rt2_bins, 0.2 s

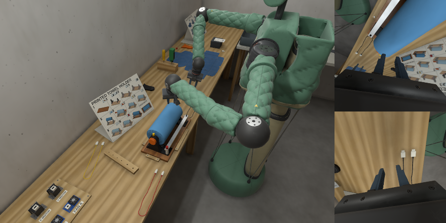R 505 62 123, 16 -5 -99, -98 -11 -15, 32. L 503 467 263, 19 -33 -93, 86 50 0, 27. Base. Camera 86 1403 1098, 32 -67 -67, -90 -43 -1

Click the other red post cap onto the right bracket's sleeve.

0 149 95 129 123 129 133 180 128 128 128 128 128 128 193 128 128 128
